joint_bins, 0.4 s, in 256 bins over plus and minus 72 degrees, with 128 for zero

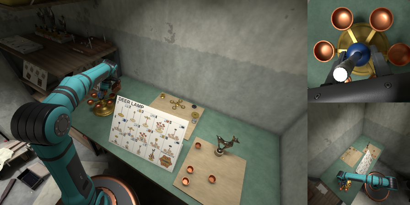R joints -8 2 105 23 83 66, 618 162 137, -19 36 -91, 89 45 0, 41. Camera -76 -372 805, 72 16 -67, 24 -97 2

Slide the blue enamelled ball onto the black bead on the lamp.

128 128 128 128 128 128 119
